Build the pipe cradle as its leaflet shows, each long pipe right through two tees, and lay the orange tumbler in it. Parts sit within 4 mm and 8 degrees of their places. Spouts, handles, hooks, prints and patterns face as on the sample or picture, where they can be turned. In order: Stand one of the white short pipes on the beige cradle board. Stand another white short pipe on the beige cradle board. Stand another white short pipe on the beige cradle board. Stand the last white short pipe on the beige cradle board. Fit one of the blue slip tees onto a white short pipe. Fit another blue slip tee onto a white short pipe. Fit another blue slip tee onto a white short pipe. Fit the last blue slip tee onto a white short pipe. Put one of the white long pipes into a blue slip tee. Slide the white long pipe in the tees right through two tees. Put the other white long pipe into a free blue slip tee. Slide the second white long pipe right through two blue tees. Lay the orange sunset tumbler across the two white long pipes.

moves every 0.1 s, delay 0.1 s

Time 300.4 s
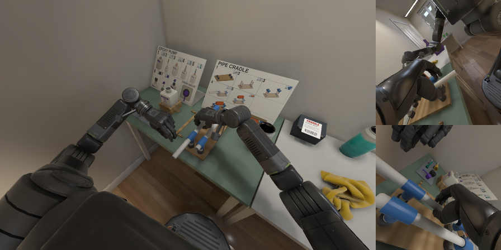C548 R514621358491596528422476557014t515533623i523562625m506563625r490543556l478542551e577599268 L477611333543587475431550552032t515477624i524429625m506429626r490460566l479461559e402599298 E526546

R504499504
R504499504
hold
hold
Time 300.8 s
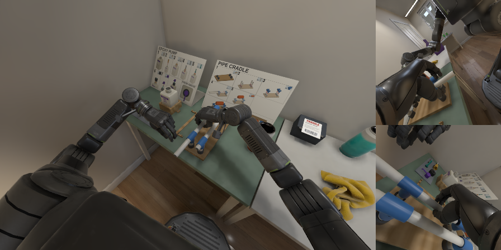C548 R516622360491596528422476557014t515533623i523562625m506563625r490543556l478542551e577598268 L477611333543587475431550552032t515477624i524429625m506429626r490460566l479461559e402599298 E526546

hold
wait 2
R501498500
R501498501
R502498503
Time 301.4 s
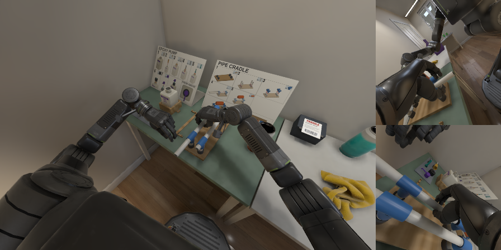C548 R516621360491596528421476557014t515533623i523562625m506563625r490543556l478542551e577598269 L477611333543587475431550552032t515477624i524429625m506429626r490460566l479461559e402599298 E526546

R503499504
R505499506
R507499507
R508498508
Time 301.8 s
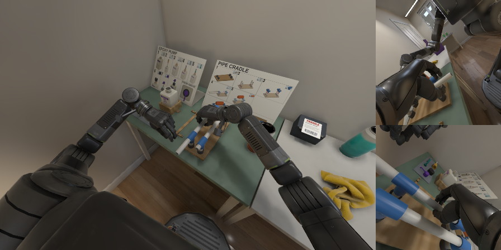C548 R517622363491596528421476557014t515533623i523562625m506563625r490543556l478542551e576597270 L477611333543587475431550552032t515477624i524429625m506429626r490460566l479461559e402599298 E526546

R508498508499500501500e502490507
R506498507e504488507
R505498505500500500500e504490505
Re501495503
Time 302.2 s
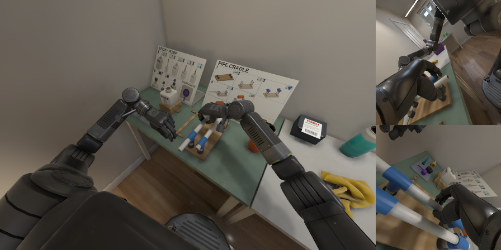C548 R520621366490596527422476557014t515533623i523562625m506563625r490543556l478542551e577593272 L477611333543587475431550552032t515477624i524429625m506429626r490460566l479461559e402599298 E526546

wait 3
R501499499
hold
hold
R503499502
R505499505
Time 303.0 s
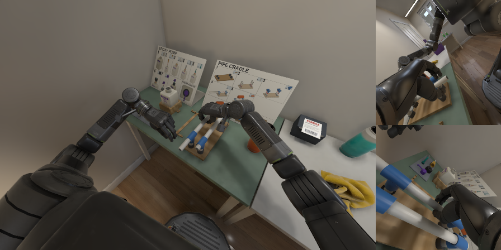C548 R520622367490596527421476557014t515533623i523562625m506563625r490543556l478542551e577592272 L477611333543587475431550552032t515477624i524429625m506429626r490460566l479461559e402599298 E526546

R508498510e499489507
R511498514e501483510
R513499517e500479511
R513499516e498481511
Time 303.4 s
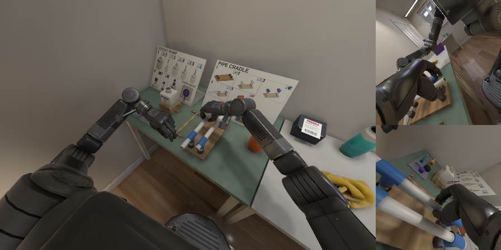C548 R523621370490596527421476557014t515533623i523562625m506563624r490543556l478542551e577589275 L477611333543587475431550552032t515477624i524429625m506429626r490460566l479461559e402599299 E526546

R510499512e497485508
R507499507e498490506
hold
R501499500
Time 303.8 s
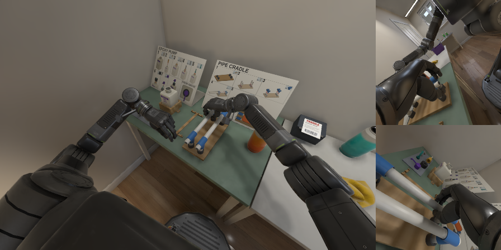C548 R527622376490596527422476557014t515533623i523562625m506563624r490543556l478542551e577583278 L477611333543587475431550552032t515477624i524429625m506429626r490460566l479461559e402599298 E526546

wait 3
Rt501514495i499493497m500493497
R501498499t500501500i500500501m500499500
Rt500499500i500501500m500501500e501496501
Rt500499500i500501500m500502500
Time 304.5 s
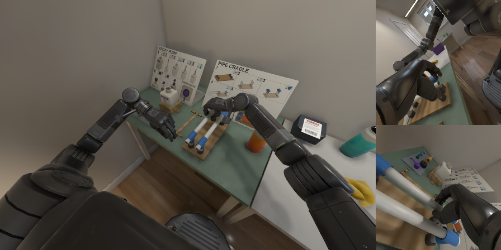C548 R527621376490596527421476557018t515531624i523563625m506564625r490543556l478542551e577582278 L477611333543587475431550552032t515477624i524429625m506429626r490460566l479461559e402599298 E526546

Rt500499500i500502500m500502500
Rt500498500i500503500m500502500
Rt500493500i500506500m500505500r500498503l501498502
Rr500497504l501497503
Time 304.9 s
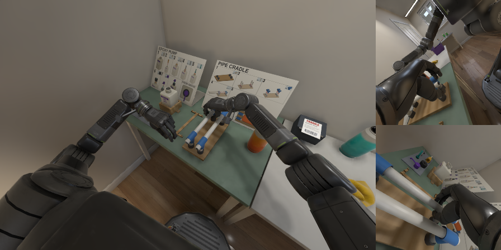C548 R527621376490596527422476557025t515528624i523567625m506567625r490542557l478541552e577582278 L477611333543587475431550552032t515477624i524429625m506429626r490460566l479461559e402599298 E526546

Rr500498506l500498505
hold
Rl501500503
Rr500500502l501500502e501496501
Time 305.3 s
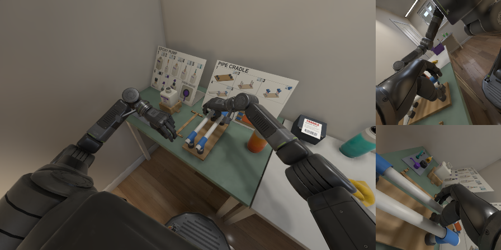C548 R527621376490596527422476557032t515524624i523570625m506570625r490540563l478539557e577582278 L477611333543587475431550552032t515477624i524429625m506429626r490460566l479461559e402599298 E526546

R500498499r500500502
Rr500500502l500500502
R500495498r500500502
R500490498
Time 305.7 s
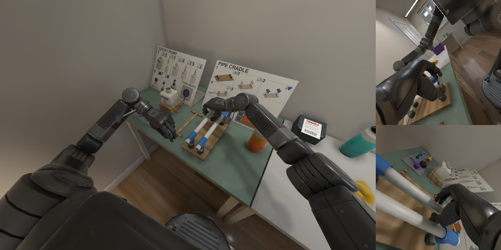C548 R527621376490596527422476557032t515523624i523570625m506570625r490540565l479539559e578581278 L477611333543587475431550552032t515477624i524429625m506429626r490460566l479461559e402599298 E526546

R501483497501501498500
R501476495501503495500
R503474489502505492500
R506476481504507488500e523490494
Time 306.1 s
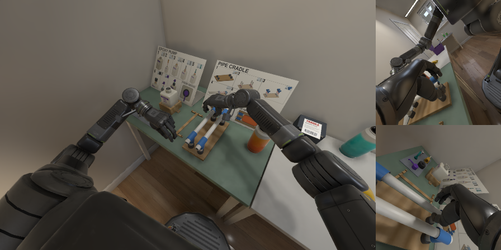C548 R528613374497596529422480560032t515523624i523570625m506570625r490540566l479539559e582577278 L477611333544587475431550552032t515477624i524429625m506429626r490460566l479461559e402599298 E526546

R509482474505508485500
R510485470505509484500
R512489468505510484500
R512491467506509485500
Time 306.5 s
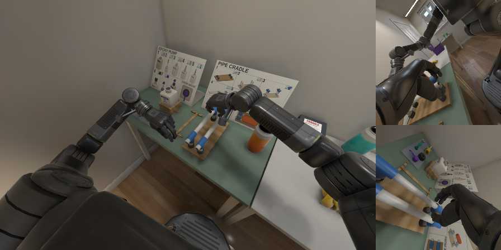C548 R532607364521591534427491568032t515523624i523570625m506570625r490540566l479539559e592574274 L477611333544587475431550552032t515477624i524429625m506429626r490460566l479461559e402599298 E526546

R513493467507509485500
R515495467507509484500
R516498467507509484500
R516500467507508484500
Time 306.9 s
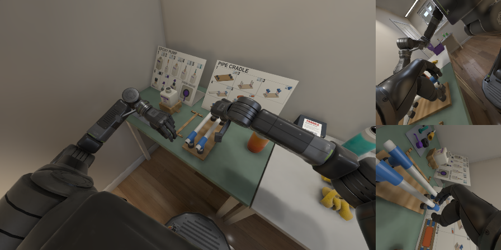C548 R539605351544581539435499576032t515523624i523570625m506570625r490540566l479539559e598574270 L477611333543587475431550552032t515477624i524429625m506429626r490460566l479461559e402599298 E526546

R517502467508508484500
R518504469509507485500
R520507470509507485500
R521510471509507485500
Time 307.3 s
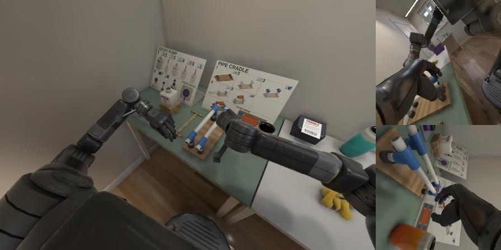C548 R546606341561567543442501581032t515523624i523570625m506570625r490540566l479539559e601575268 L477611333544587475431550552032t515477624i524429625m506429626r490460566l479461559e402599298 E526546

R522513475509507485500e505507493
R524517478510507485500e505508492
R525521484509506486500
R524524490508504488500
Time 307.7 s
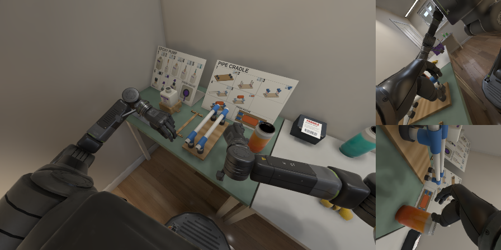C548 R557612331578544544451501587032t515523624i523570625m506570625r490540566l479539559e604580263 L477611333544587475431550552032t515477624i524429625m506429626r490460566l479461559e402599298 E526546

R520521496506503491500
R513516500503502495500
R507508501501501497500
R503503501
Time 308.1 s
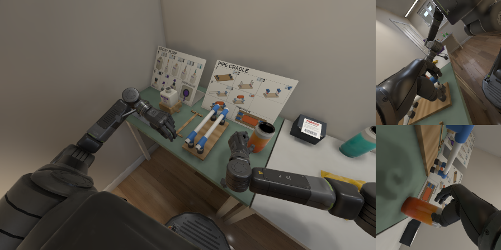C548 R562618330583535544453500589032t515523624i523570625m506570625r490540566l479539559e605583260 L477611333543587475431550552032t515477624i524429625m506429626r490460566l479461559e402599299 E526546

R501500499500500500500
hold
hold
Rt500499501i500502501
Rt500491502i500511502m500506501r499500503l500500501
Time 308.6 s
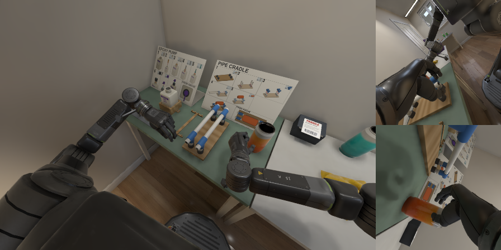C548 R563619330583535544453500589032t515523624i523570625m506570625r490540566l479539559e605583260 L477611333543587475431550552032t515477624i524429625m506429626r490460566l479461559e402599299 E526546

Rt500479502i499521502m499518502r499501525l501498514
Rt501472499i498529498m498524502r497527551l499510538
Rt501474497m498527499r497556549l493542546
Ri498513497m499519498r499557527l492562527
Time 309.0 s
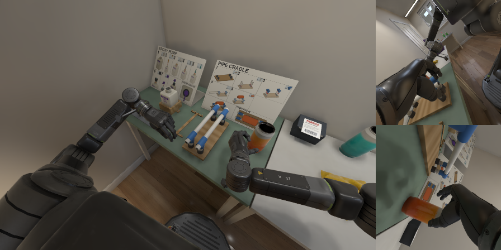C548 R563619330583535544453500589089t515495625i522600625m505596627r487566618l477551601e605583260 L477611333543587475431550552032t515477624i524429625m506429626r490460566l479461559e402599298 E526546

Rr501533506l495549504
Rr500516498l499525493
Rr500509498l500510495
hold
